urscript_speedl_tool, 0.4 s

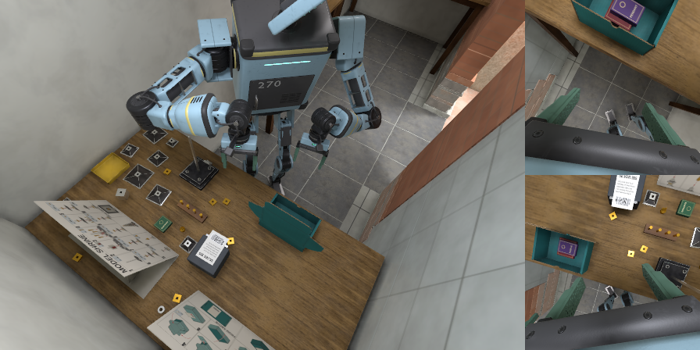R -34 804 503, 0 97 -23, -100 2 8, 92. L 246 955 624, -13 94 -31, -94 -2 33, 100. Base. Camera 1116, 5 86 50, 100 -6 0

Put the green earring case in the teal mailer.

speedl(in_tool([0.045, 0.249, 0.114, -0.04, -0.12, 0.26]), a=5) # right
rq_move(55) # right
speedl(in_tool([0.000, 0.000, 0.000, 0.00, 0.00, 0.00]), a=5) # left
rq_move(22) # left
set_base([0.000, 0.000, 0.000])
